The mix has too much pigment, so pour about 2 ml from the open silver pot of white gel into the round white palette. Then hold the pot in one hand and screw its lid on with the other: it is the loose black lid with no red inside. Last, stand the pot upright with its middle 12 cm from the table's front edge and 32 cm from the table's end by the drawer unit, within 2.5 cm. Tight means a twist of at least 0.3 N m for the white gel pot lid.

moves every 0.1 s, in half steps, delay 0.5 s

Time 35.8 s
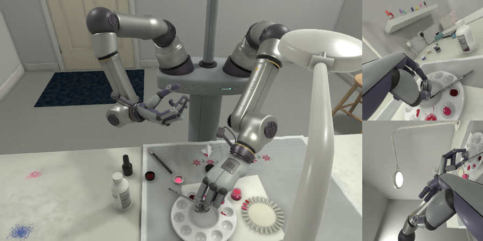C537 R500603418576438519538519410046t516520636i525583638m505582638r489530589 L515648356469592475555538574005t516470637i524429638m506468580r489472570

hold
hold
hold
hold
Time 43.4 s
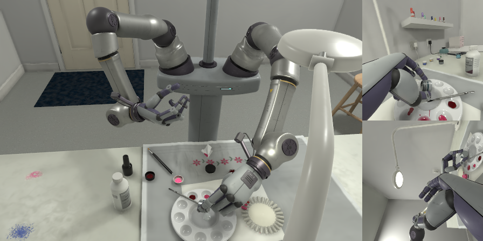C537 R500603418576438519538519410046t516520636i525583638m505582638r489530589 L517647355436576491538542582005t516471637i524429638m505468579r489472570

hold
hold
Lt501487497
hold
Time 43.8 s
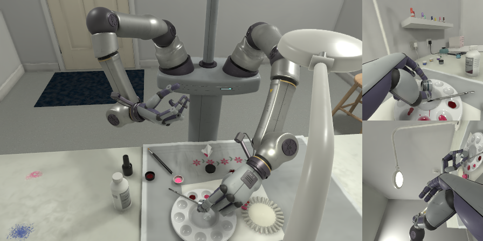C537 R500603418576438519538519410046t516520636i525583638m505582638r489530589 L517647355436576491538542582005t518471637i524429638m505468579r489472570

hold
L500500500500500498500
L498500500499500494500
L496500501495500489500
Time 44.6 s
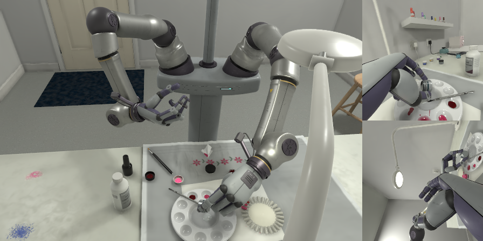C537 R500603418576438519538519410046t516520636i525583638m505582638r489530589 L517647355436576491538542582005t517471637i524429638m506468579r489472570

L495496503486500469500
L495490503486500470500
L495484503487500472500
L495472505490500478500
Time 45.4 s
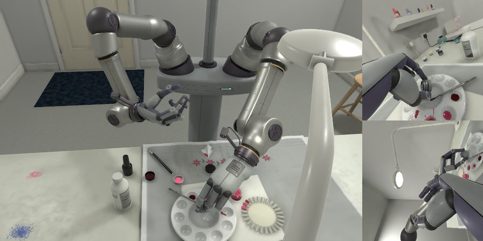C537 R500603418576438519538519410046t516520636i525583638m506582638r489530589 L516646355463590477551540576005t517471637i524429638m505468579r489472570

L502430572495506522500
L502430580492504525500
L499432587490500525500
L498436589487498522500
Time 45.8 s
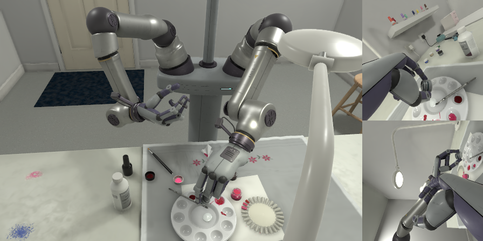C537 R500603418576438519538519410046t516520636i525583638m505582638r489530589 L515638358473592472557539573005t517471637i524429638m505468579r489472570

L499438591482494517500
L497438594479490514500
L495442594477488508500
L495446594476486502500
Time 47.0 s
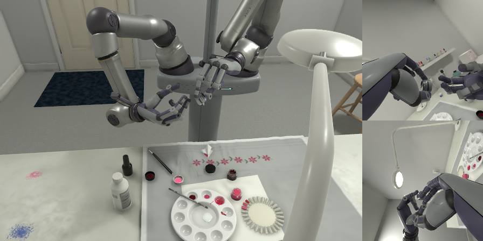C537 R500603418576438520538519410046t516520636i525583638m506582638r489530589 L515597411458563435534578553005t517471637i524429638m506468579r489472570

L487510497
L493504498
hold
hold
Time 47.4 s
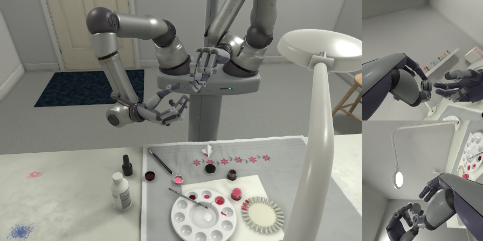C537 R500603418576438519538519410046t516520636i525583638m506582638r489530589 L512595421467557424536581546005t517471637i524429638m506468579r489472570

hold
hold
hold
hold
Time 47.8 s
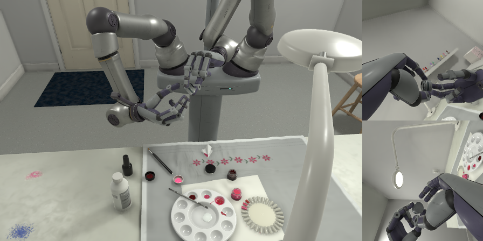C537 R500603418576438519538519410046t516520636i525583638m505582638r489530589 L508597420467556424536582545005t517471637i524429638m505468579r489472570

hold
hold
hold
hold
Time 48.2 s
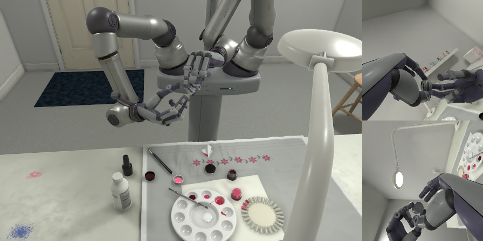C537 R500603418576438519538519410046t516520636i525583638m506582638r489530589 L508597420467556424536582545005t517471637i524429638m506468579r489472570

hold
hold
hold
hold
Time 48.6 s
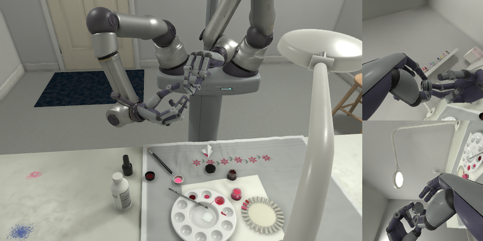C537 R500603418576438519538519410046t516520636i525583638m506582638r489530589 L508597420467556424536582545005t517471637i524429638m506468579r489472570

hold
hold
hold
hold
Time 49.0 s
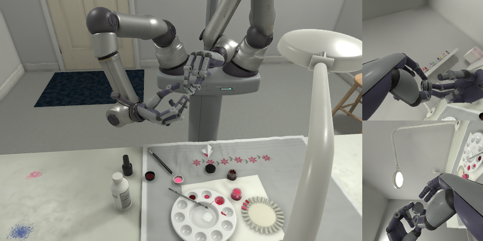C537 R500603418576438519538519410046t516520636i525583638m506582638r489530589 L508597420467556424536582545005t517471637i524429638m506468579r489472570

L496502501
L492504502
L488504501
L486506502
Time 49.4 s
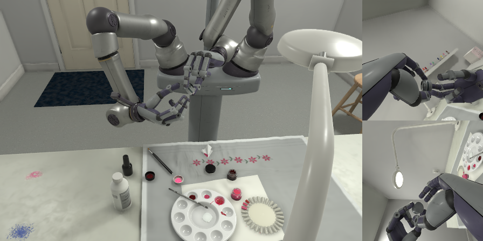C537 R500603418576438519538519410046t516520636i525583638m505582638r489530589 L508597420467556424536582545005t517471637i524429638m505468579r489472570

L484508500
L485510498
L489508499
L494506500
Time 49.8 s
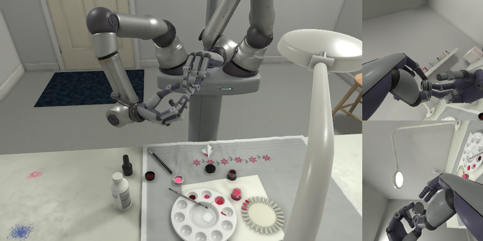C537 R500603418576438519538519410046t516520636i525583638m506582638r489530589 L508598421467556424536582545005t517471637i524429638m505468579r489472570

hold
hold
hold
Rt500504500i500495500m500495500
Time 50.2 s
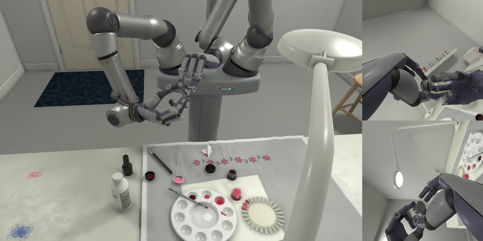C537 R500603418576438519538519410046t516520636i525583638m505582638r489530589 L504599421467556424536582545005t517471637i524429638m505468579r489472570

hold
Rt500504500i500495500m500495500
Rt500503500i500495500m500495500
Rt500503500i500495500m500495500
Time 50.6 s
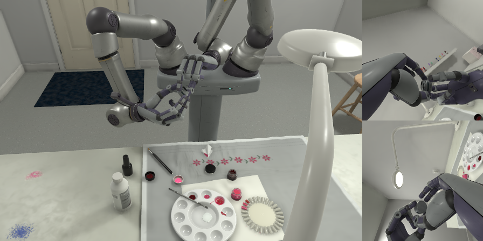C537 R500603418576438519538519410046t516520636i525583638m506582638r489530589 L503600421467556424536582545005t517471637i524429638m506468579r489472570

Rt500503500i500495500m500495500
Rt500504500i500495500m500495500
Rt500504500i500495500m500495500
Rt500504500i500499500m500501500
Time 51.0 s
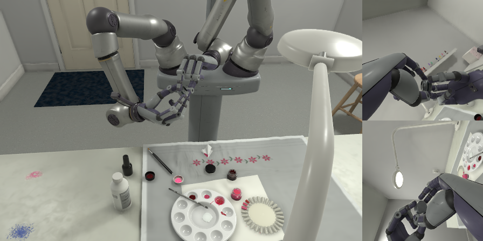C537 R500603418576438519538519410037t516524637i525578638m506578638r489530589 L503600421467556424536582545005t517471637i524429638m506468579r489472570

Rt501507499i500495499m500496499r500500499 Lt501487497i499512497
Rt502523493i499486496m500487495r500499496 L500500498
Rt504536486i498479493m500480491r500498495
Rt503529490i499483494m500483493r500499495
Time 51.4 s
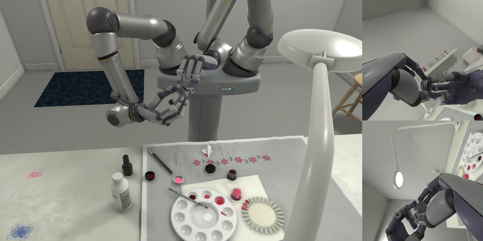C537 R500603418576438519538519410028t516527637i524572638m505572638r489530589 L503600421467556424536582545005t517471637i524429638m505468579r489472570

Rr500499495
Rt502529490i499483494r500499495
Rt503533487i498481493m500482491r500499495
Rt503537484i498479492m500480490r500499495
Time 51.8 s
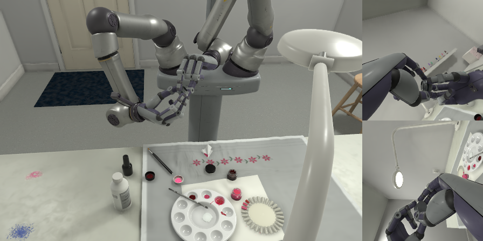C537 R500603418576438519538519410024t517530637i524570638m505571638r489530587 L503600421467556424536582545005t516470637i524429638m505468579r489472570

Rt504540482i498477491m500478489r500499495
Rt504540482m500477489r500499495
Ri498476491r500500495
Rt503540482 Lt501491498i500508498
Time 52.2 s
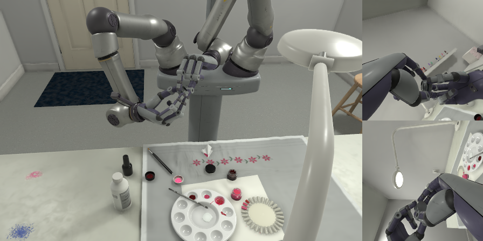C537 R500603418576438519538519410022t518531637i524569638m505570638r489528581 L503600421467556424536582545005t516471637i524429638m505468579r489472570

Lt500498500i500502500
Lt500501500i500499500
Lt500501500i500499500
Rt503541481i498475490m500476488r500500499 Lt500502500i500498500
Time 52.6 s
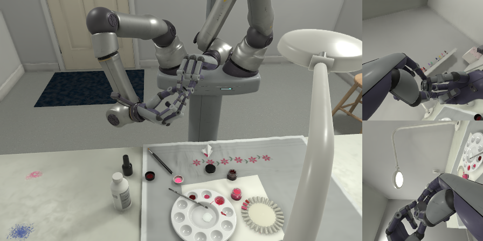C537 R500603418576438519538519410021t518532636i524569638m505570638r489527574 L503600421467556424536582545005t516471637i524429638m506468579r489472570

Rt503538485i498478492m500478490 Lt500502500i500497500
Rt501531489i498482494m500482492 Lt500506500i501492500m500499505r500500505
Lt500507500m500498512r500499510
Lt500504500m500498513r500499512
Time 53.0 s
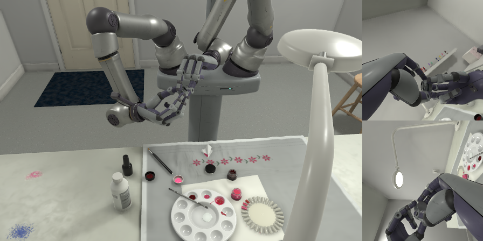C537 R500603418576438519538519410021t518532636i524569638m505570638r489527571 L503600421467556424536582545007t516472637i524428639m506468579r489472570

Li500498500m500497512r500498510
Lm500497508r500498508
Lm500498506
Lr500499503
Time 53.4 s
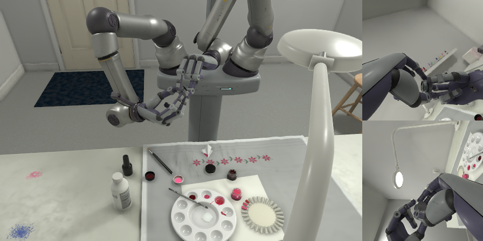C537 R500603418576438519538519410022t518531637i524568638m506569638r489527570 L503600420467556424536582545012t516475637i525424639m505468580r489472571

hold
hold
L504496501
L511490503
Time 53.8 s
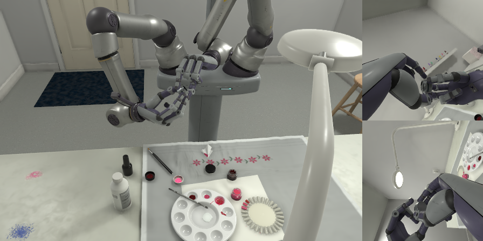C537 R500603418576438519538519410022t518530637i524568638m506569638r489527570 L503600420467556424536582545020t516479637i525419639m505465595r489470585

L524482506
L535472510
L547462513
L547462513
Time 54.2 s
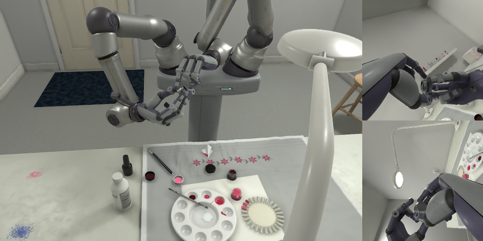C537 R500603418576438519538519410022t518530637i524568638m506569638r489527570 L503600420467556424536582545021t516479637i525419639m506464598r489469588

L537470509
L522482507
L511490503
hold
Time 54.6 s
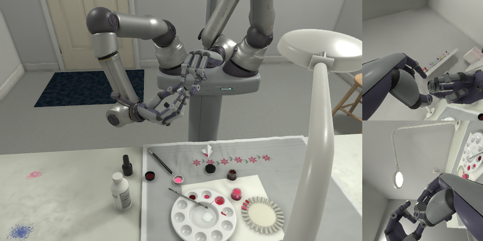C537 R500603418576438519538519410022t518530637i524568638m506569638r489527570 L508596422467556424536582545021t516479637i525419639m505464598r489469588

hold
hold
hold
hold
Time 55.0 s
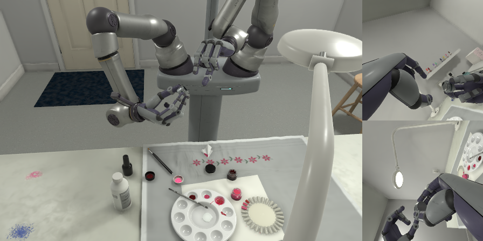C537 R500603418576438519538519410022t518530637i524568638m506569638r489527570 L516589424467556424536582545021t516479637i525419639m506464598r489469588

hold
Lt500501500i500497500m500499502
Lt500510502i501487502m500490514
Lt500522501i502476501m500464533
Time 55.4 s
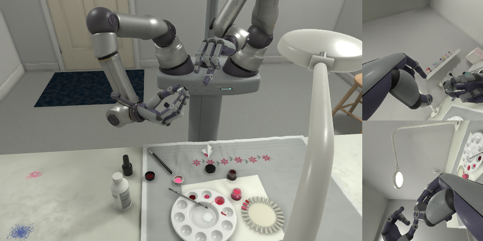C537 R500603418576438519538519410022t518530637i524568638m505569638r489527570 L517589424467556424536582545021t516479637i525419639m506464598r489469588

Lt501528499i502475499m500435536
Lt501523497i502479497m500442524
Li501488497m500462507
Lm500478500
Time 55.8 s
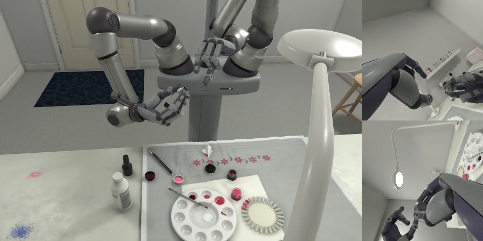C537 R500603418576438519538519410022t518530637i524568638m505569638r489527570 L517589424467556424536582545021t516479637i525419639m506464599r489469588

hold
Li500499500
hold
hold
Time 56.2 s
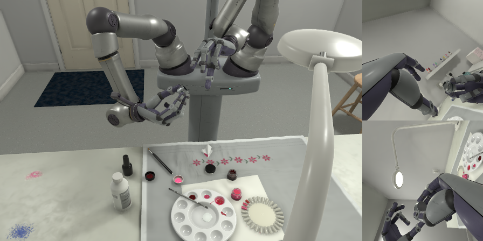C537 R500603418576438519538519410022t518530637i524568638m505569638r489527570 L517589424467556424536582545092t517507637i528391639m506406638r489469588

hold
hold
L505504497503502503500t500490501i499506501m500505500
L512510491505504505500t500485501i499511501m500511500
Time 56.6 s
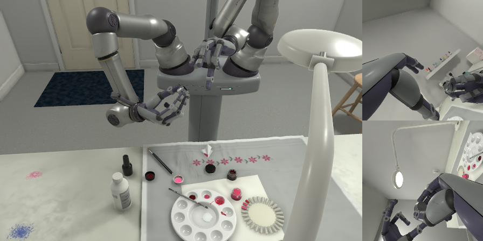C537 R500603418576438519538519410022t518530637i524568638m506569638r489527570 L517589424467556424536582545105t517512636i528385637m505385638r489469588

R502500500498502500500 L520518482510510508500t500485501i499513501m500512500
R500500500498502499500 L528524474514516513500t499488500i499511500m500512500
R500500500498502499500 L537532468519520516500t499488500i499510500m500512500
R500500500496504499500 L537538466523522517500t500487500i499510500m500512500
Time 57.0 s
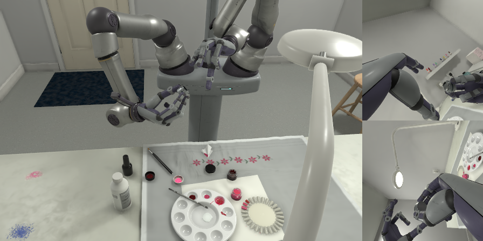C537 R500603418576438519538519410022t518530637i524568638m506569638r489527570 L517589424467556424536582545105t517512636i528385637m506385638r489469588

R502500500496504499500 L537540466525524518500t500488500i499510500m500512500
R500500500495504497500 L533540469525524516500t500491500i499510500m500512500
R500500500493504498500 L531540469524526512500t500498500i499510500m500505500
R500500500493506498500 L527540468523528511500t500498500i500505500m500506500
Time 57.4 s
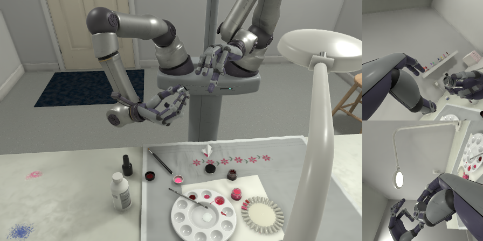C537 R500603418576438519538518409022t518530637i524568638m506569638r489527570 L520593421458559431535581548081t517496637i527398638m506397638r489469588

R500500500493506498500 L525542467522528507500t500501500m500502500
R500500500493508498500 L521544468521530501500t500495499i500502499m500505499r500501499
R500500500491508496500 L515544469517530496500t500500499m500501500r500500501
R500500500491508496500 L511546472514530490500t500495499i500505499m500503499r500500499
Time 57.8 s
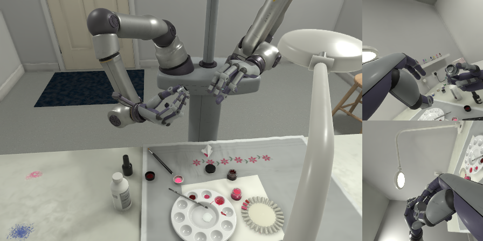C537 R500603418576438519535515407022t518530637i524568638m505569638r489527570 L527602414440563451534575556053t516481637i526411638m505413638r489469588

R500500500491508496500 L504544476512530482500t500501500i500501500m500499500r500500501
R500500500491508498500 L501542479509530479500
R498500500491508496500 L495538481504526476500r500500501
R500500500491508496500 L494538483501524471500i500499500
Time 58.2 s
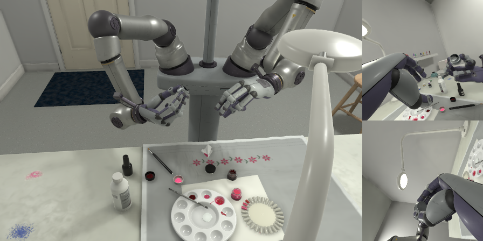C537 R500603418576438519531509405022t518530637i524568638m505569638r489527570 L532611408430567477544567560046t516480637i525417638m505418638r489469588

R500500500491508498500 L488532486500522469500
R500500502491508498500 L487532489498518468500
R500500502493506496500 L483532492495516466500
R500500500493506498500 L483530492495516466500
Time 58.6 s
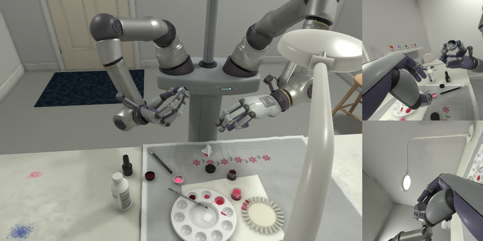C537 R500603418576437518525502403022t518530637i524568638m505569638r489527570 L534621403435576499564555554042t516478636i525419638m506419637r489470588

R500500500493506498500 L480532493494514467500
R500500500495504497500 L478532495490512468500
R500502500496504499500 L477534498490512468500
R500500500496504499500 L477536500490510469500
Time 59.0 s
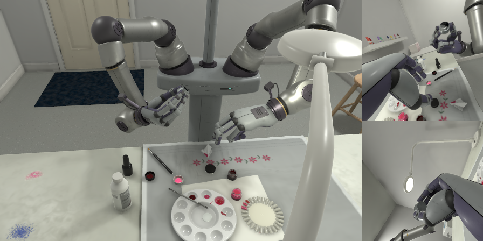C537 R500603419576437518519494402022t518530637i524568638m506569638r489527570 L533629400456589508583537542044t516479636i525418638m506418638r489470588

R500500500 L481536499490508478500
R500500500498502499500 L487532499492506485500
L494526500
L496518501499502496500
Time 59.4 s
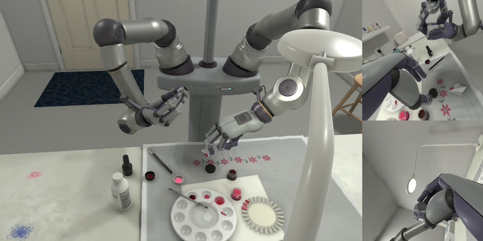C537 R500603419575436518515489402022t518530637i524568638m506569638r489527570 L529637398480598507593517532044t516479636i525418638m506418638r489470588

L498510500
hold
hold
hold
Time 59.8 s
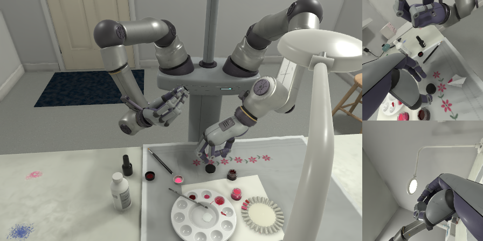C537 R500603419575436518512487402022t518530637i524568638m506569638r489527570 L526645398498600500597501525044t516479636i525418638m506418638r489470588

hold
hold
hold
hold
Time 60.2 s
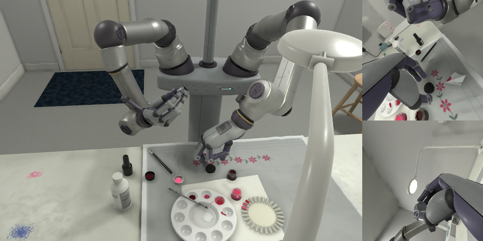C537 R500603419575436518512486402022t518530637i524568638m506569638r489527570 L526647398500600500597500524044t516479636i525418638m505418638r489470588

hold
hold
hold
L498506500
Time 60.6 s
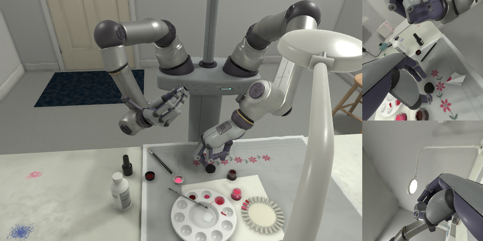C537 R500603419575436518512486402022t518530637i524568638m505569638r489527570 L526647398500600500597500524044t516479636i525418638m506418638r489470588

L498512499
L495520497
L493526496
L495528497
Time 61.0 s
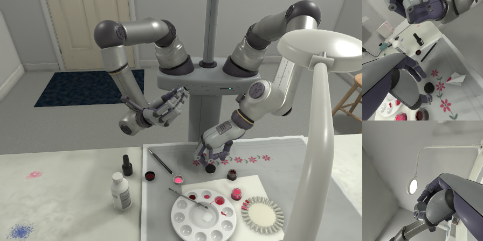C537 R500603419575436518512486402022t518530637i524568638m505569638r489527570 L526647398500600500597500524044t516479636i525418638m505418638r489470588

L500524498
L500516500
L498510500
L500504500
